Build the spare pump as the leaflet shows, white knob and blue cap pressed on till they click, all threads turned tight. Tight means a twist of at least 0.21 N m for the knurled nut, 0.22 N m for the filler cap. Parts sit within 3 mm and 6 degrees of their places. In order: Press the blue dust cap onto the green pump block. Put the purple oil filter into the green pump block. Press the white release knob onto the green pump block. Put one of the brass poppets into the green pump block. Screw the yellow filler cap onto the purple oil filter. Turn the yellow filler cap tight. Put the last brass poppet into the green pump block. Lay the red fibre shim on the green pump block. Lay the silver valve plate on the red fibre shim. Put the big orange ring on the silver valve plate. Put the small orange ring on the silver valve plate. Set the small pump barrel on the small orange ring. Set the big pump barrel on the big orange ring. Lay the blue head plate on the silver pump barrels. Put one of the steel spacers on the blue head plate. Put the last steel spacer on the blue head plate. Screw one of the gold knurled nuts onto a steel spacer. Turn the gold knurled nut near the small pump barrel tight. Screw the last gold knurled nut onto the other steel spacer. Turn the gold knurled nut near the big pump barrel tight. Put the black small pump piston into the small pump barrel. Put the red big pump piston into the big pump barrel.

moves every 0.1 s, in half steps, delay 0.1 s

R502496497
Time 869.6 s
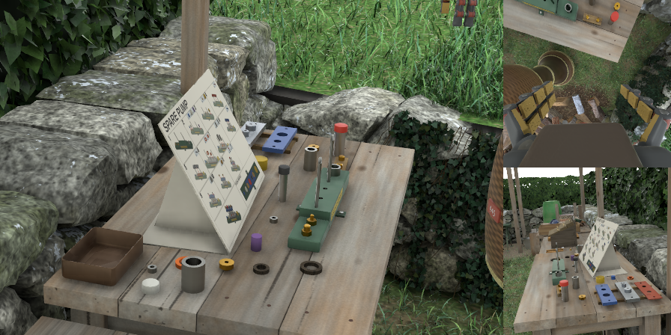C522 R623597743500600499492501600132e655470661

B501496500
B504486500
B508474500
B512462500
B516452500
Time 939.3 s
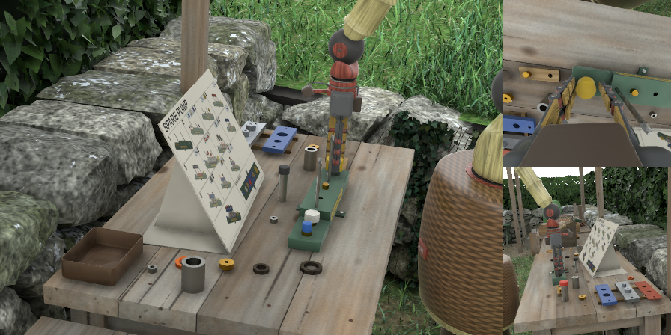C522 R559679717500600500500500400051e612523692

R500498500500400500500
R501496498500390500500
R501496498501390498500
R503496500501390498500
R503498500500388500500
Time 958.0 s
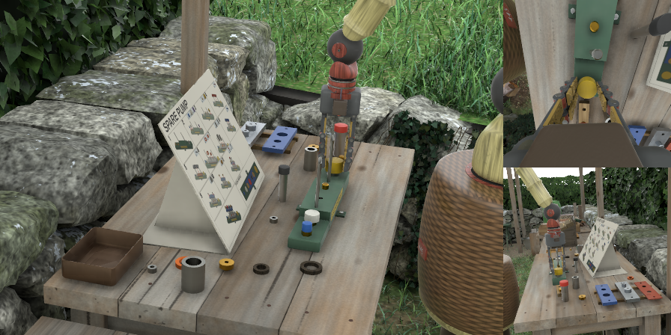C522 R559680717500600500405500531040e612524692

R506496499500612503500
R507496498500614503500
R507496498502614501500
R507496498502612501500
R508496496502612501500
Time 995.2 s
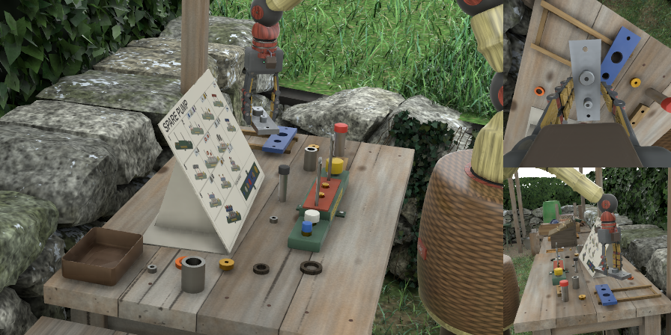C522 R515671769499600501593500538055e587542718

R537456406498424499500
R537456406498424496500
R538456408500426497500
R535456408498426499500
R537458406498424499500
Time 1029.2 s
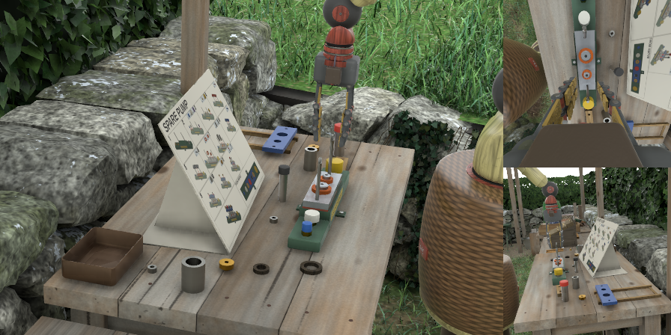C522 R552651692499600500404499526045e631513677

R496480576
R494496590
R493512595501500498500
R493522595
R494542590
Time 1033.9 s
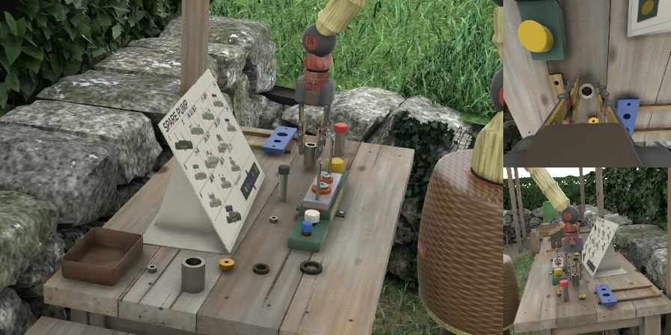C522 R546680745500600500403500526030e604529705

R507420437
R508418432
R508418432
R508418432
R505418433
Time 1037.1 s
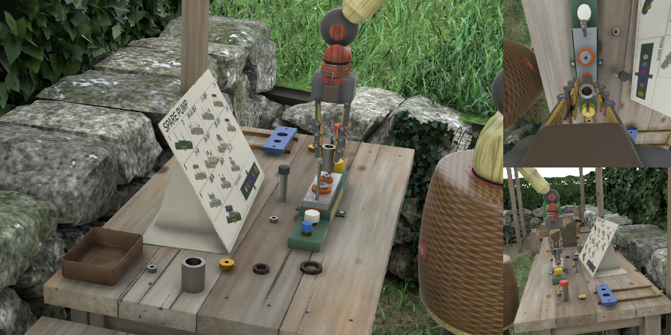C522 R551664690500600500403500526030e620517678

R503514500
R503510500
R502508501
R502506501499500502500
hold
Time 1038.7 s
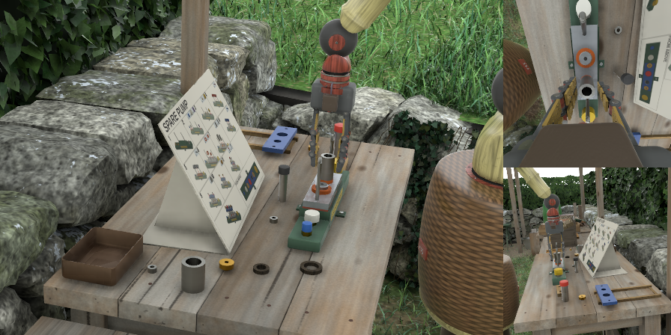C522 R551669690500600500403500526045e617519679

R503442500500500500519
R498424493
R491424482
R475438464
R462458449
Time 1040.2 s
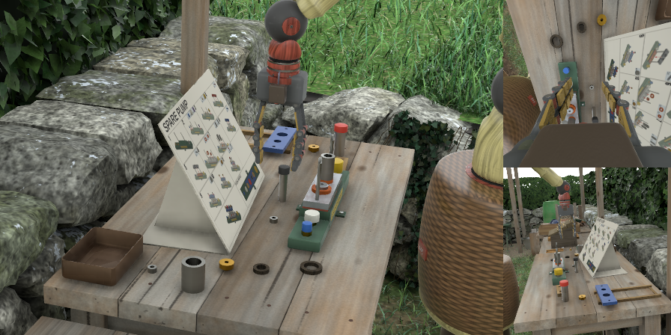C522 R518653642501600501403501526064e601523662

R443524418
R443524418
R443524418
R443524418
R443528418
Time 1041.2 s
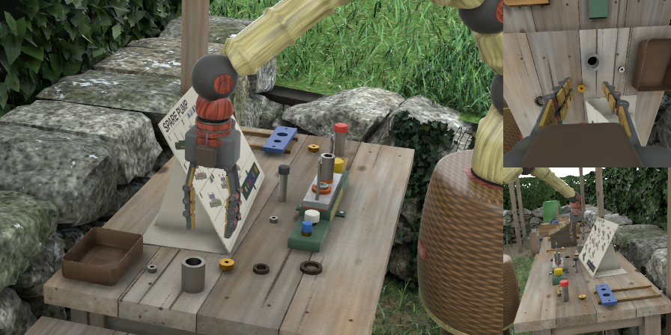C522 R488670598501600501403501526064e571550637

R473534463
R487534482
R497522495
hold
hold
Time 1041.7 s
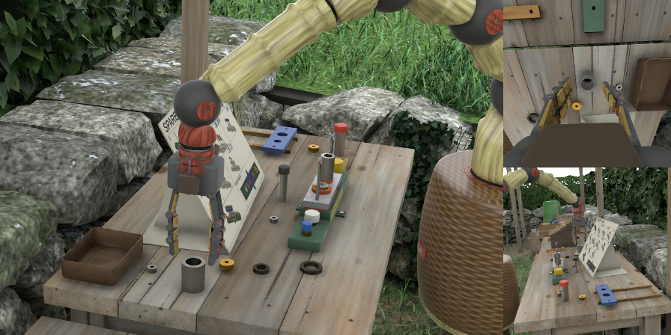C522 R483677592500600500403500526064e567558634

hold
hold
hold
R500496503
R502494504
hold
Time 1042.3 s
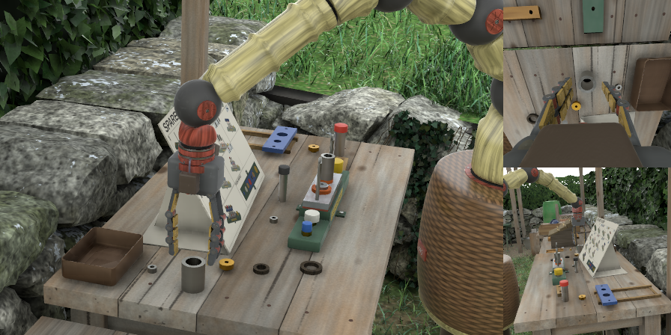C522 R483677592500600500403500526064e567557634

hold
hold
R503514503
R503530503
R502536504
R500530503
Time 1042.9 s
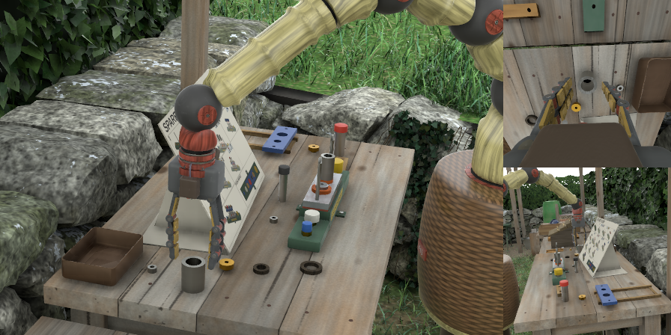C522 R484681592500600500403500526064e566560633

R503520503
R503510503
hold
hold
R502496501499500502460
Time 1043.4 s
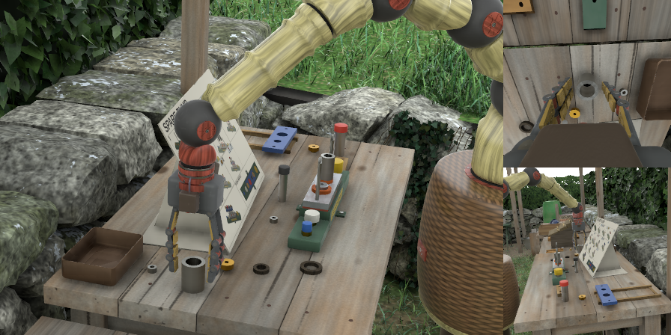C522 R483686592500600500403500526064e565562633

R502496501499500502460
R503496503500500500460
hold
R502496501500500500460
R502496501500500500460
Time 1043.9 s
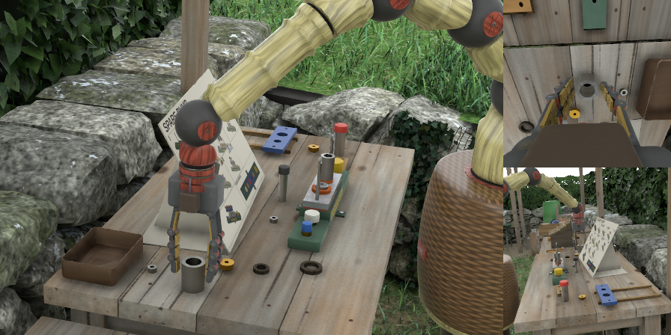C522 R483686592500600500403500526050e565562633

R502496501500500500460
R503496503500500500490
R503496503500500500490
R503496503500500500490
hold
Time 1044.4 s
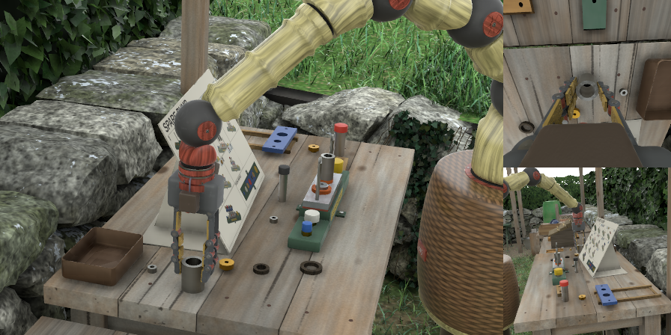C522 R483686592500600500403500526043e565562633

hold
hold
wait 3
R503472505
R508448512
R520432526
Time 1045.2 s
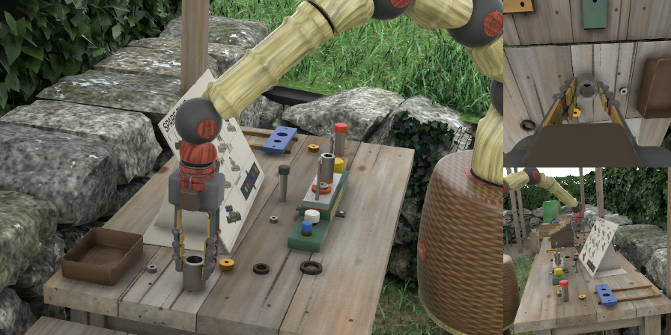C522 R484682593500600500403500526042e567558634

R536436547
R550442566
R557448576
R561452580
R561452580
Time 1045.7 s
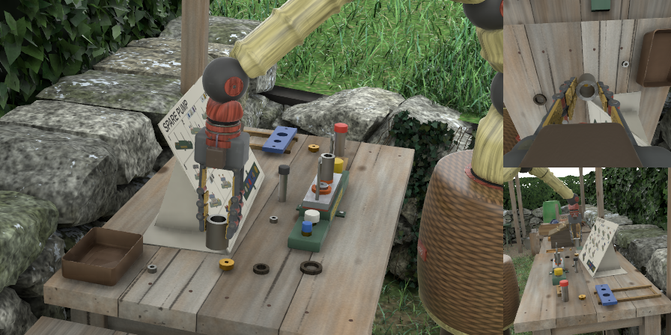C522 R497668610499600500403499526042e579541645

R561452580
R563452581
R563452581
R563452581
R563452581
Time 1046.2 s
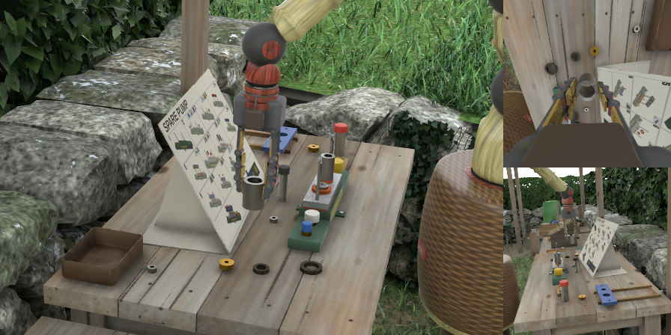C522 R514656631499600500403499526042e597526657

R563452581
R563452581
R563452581
R561452580
R561454580
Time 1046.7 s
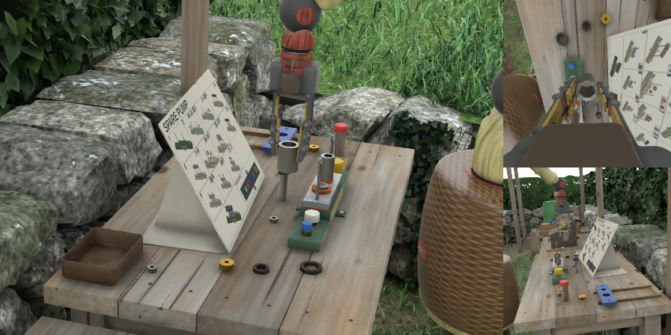C522 R530645653499600499403499526042e617516668

R560466582
R561480580
R556494573
R548506564
R534522548
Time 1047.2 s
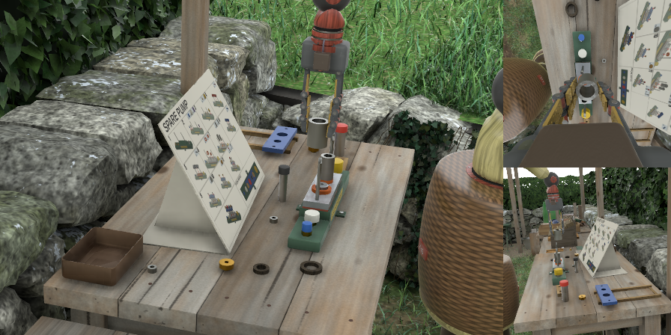C522 R545642673499600499403499526042e632513673

R522538530
R512560514
R503574505
R502566501
R502548501
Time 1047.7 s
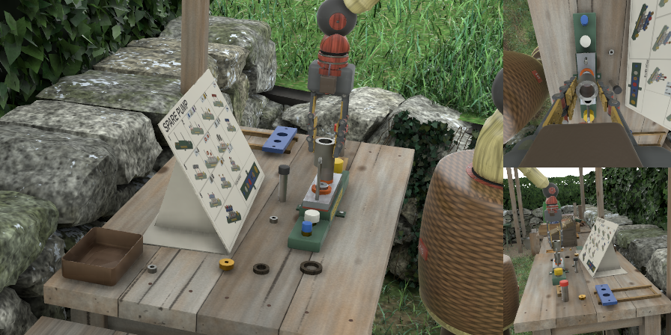C522 R548658676500600500403500526042e623516674

R504522501
Re482498501
hold
R502496501
hold
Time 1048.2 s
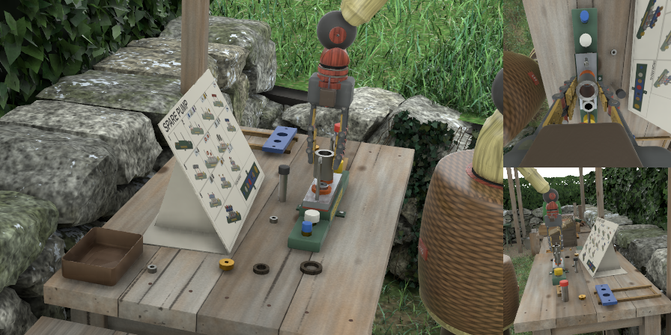C522 R548662676500600500403500526042e621517674

hold
R502502501
R502512501
R502516501
R502514501
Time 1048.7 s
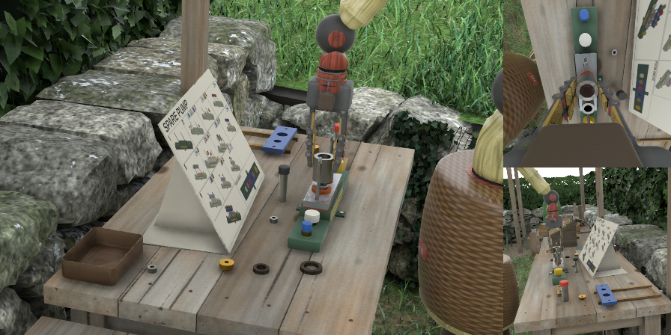C522 R548665677500600500403500526042e618518674

R504512501
R504510501
R502508501
R502504501
R502500501
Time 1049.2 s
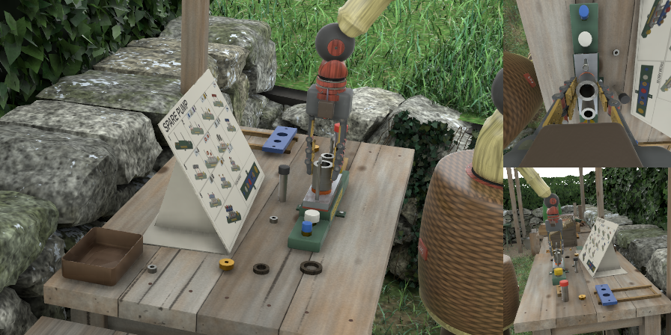C522 R548668676500600500403500526042e616519674

hold
hold
R502500501500500500515
hold
hold
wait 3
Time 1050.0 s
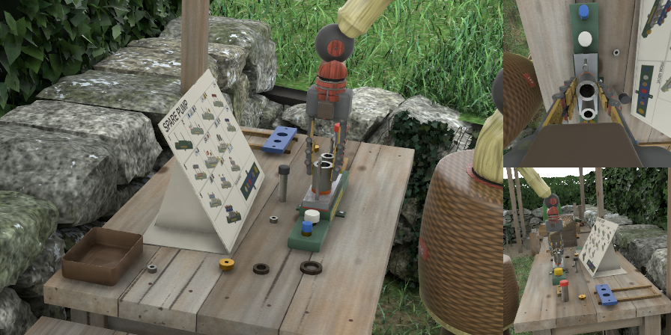C522 R548669676500600500403500526047e615519674

hold
hold
hold
hold
R502468501
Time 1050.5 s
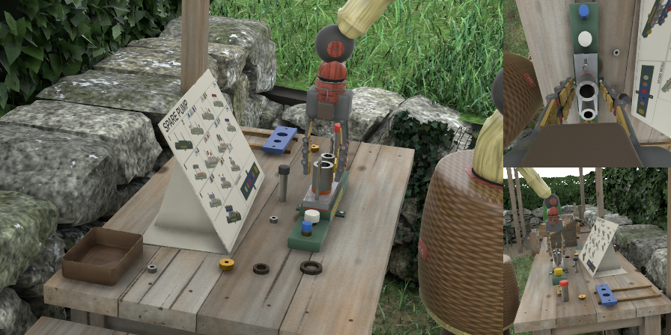C522 R548669676500600500403500526058e615519674

R502438504500500500516
R500422513
R499424527
R491440552
R488458575
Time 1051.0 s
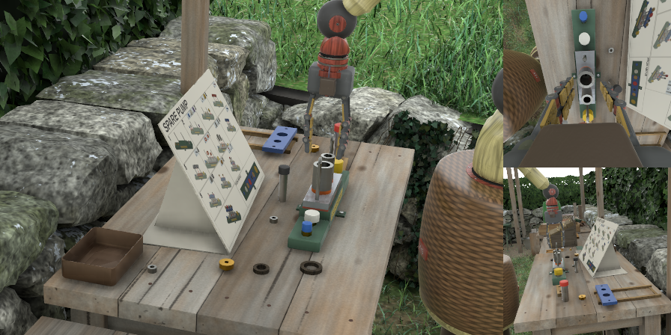C522 R547652680499600500403499526058e627514675

R485474593
R481482603
R483494607
R486504607
R486516604
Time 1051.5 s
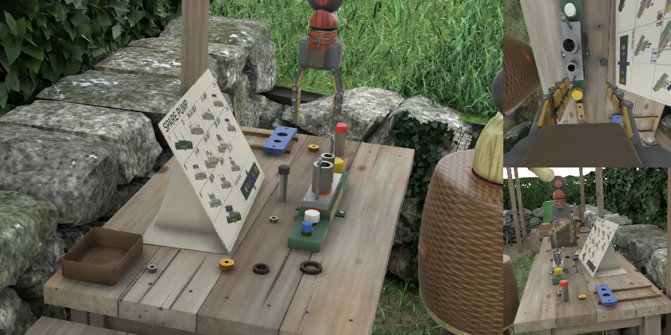C522 R542648706500600499403500526074e621515683

R484528603503498500500
R485538601
R485542601
R485542601
R485542601
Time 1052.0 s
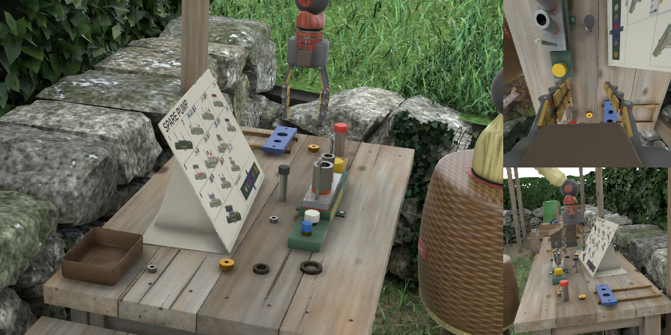C522 R538657733500600499403501525074e608522697

R484542600
R484542600
R484542600
R485542598
R485542598
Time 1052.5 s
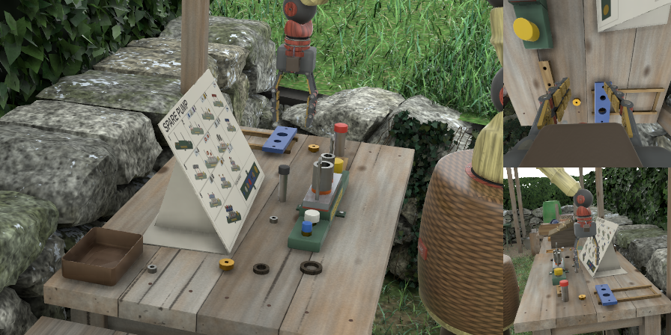C522 R533668761500600499403501525074e597534714

R485540598
R486538591
R487536577
R493538551
R497536526
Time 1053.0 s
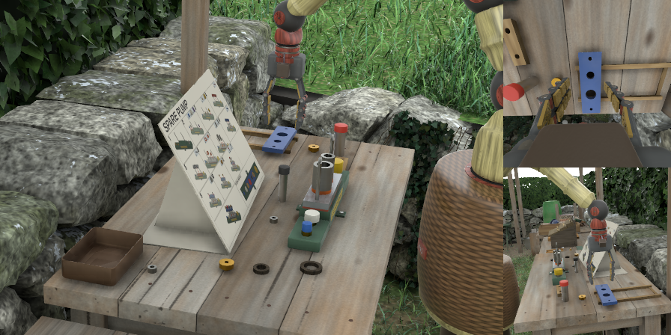C522 R528679785500600499403500525074e590548729

R500522510
R502506501
hold
hold
hold
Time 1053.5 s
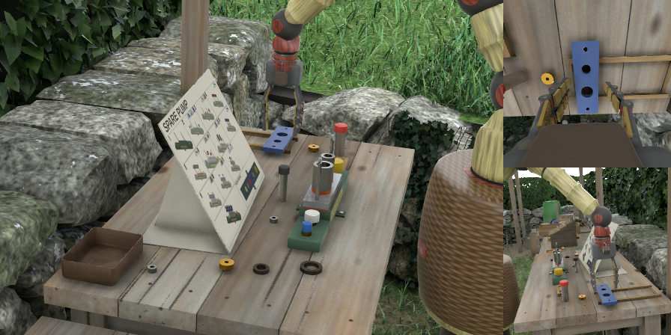C522 R528684787500600500403500525074e589550730

hold
R501498496
R502496494
hold
hold
R501498498500498500500
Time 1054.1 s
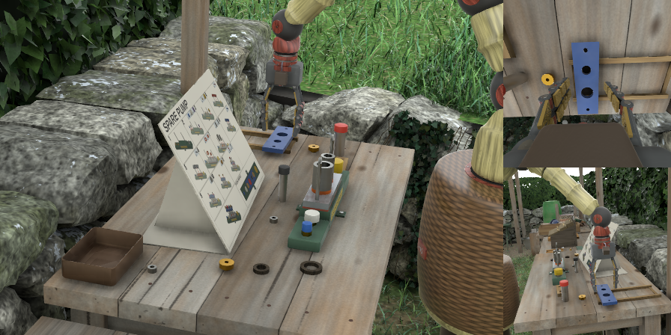C522 R528684787500600500403500525074e589549730

hold
R503506500
R503524500500502500500
R503532500
R501522498
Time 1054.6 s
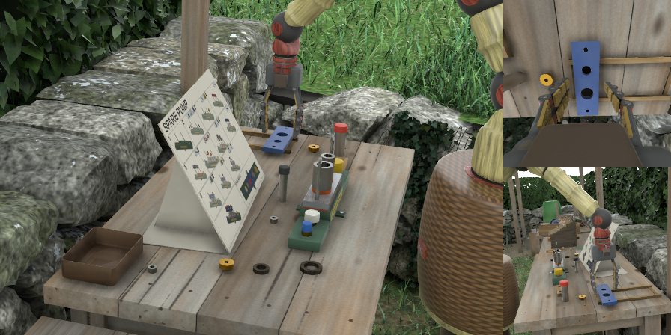C522 R528688787500600500403500525074e588552732

R501506498
R503498497
hold
hold
R503496500502500501460
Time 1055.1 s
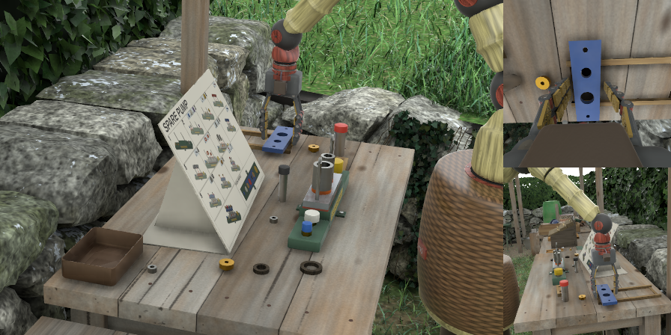C522 R528690787500600500403500525074e587553732

R503496500500500500460
R501496498500500500460
R501496498
hold
R503496497500500500460
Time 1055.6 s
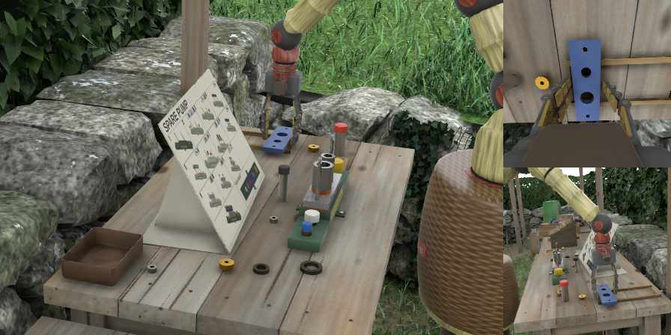C522 R528690787500600500403500525061e587553732

R503496497500500500460
R501496498500500500490
R501496498500500500490
R501496498500500500490
hold
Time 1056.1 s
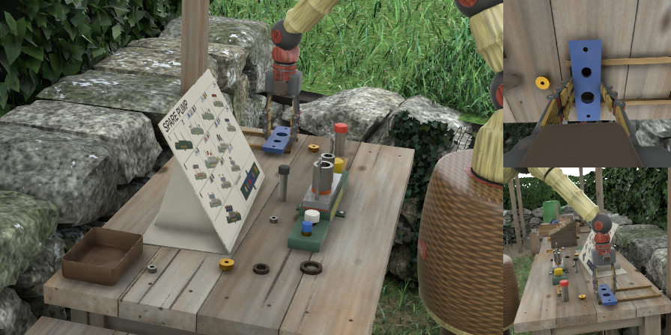C522 R528690787500600500403500525055e587553732

hold
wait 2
R504470495500504500500
R504446488500508500500
R507432472502522501500
R513438452500540500500
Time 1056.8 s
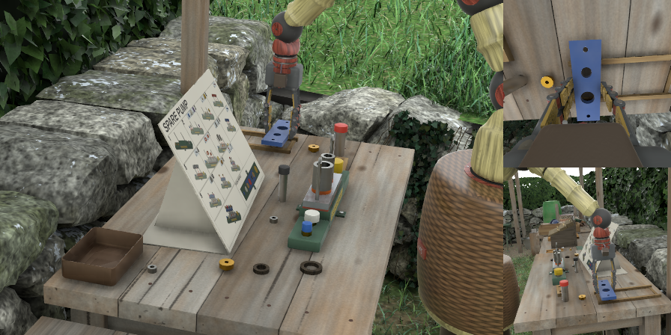C522 R528682784500600500406500533055e590547728

R515442430500558500500
R518446414500570500500
R520446405499578502500
R521444404497582500500
R521446404497582500500
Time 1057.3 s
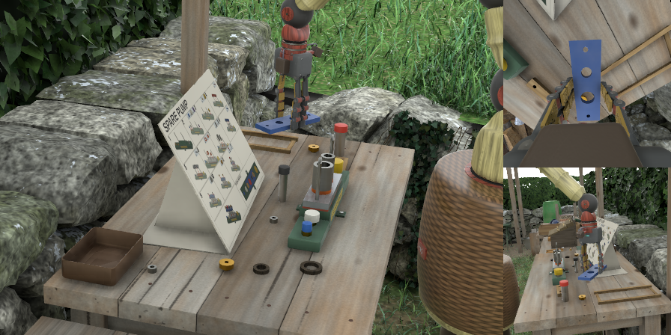C522 R533668762499600501446499584055e599532712

R521446404497582500500
R520446401497584500500
R520444401497584500500
R520446401497582500500
R521446404497582500500
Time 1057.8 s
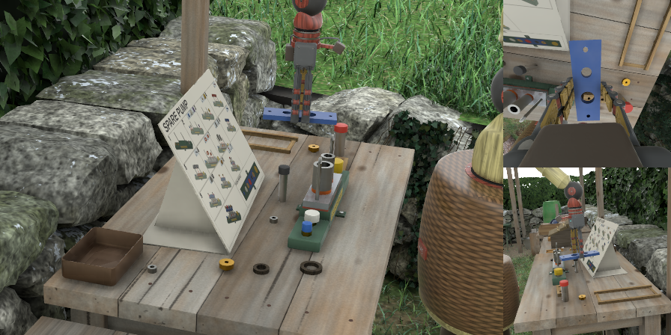C522 R538655736499600501521499598055e611521695

R519452410498578499500
R516460416498572499500
R517470411497574500500
R519476405497580500500
R522478399499586502500
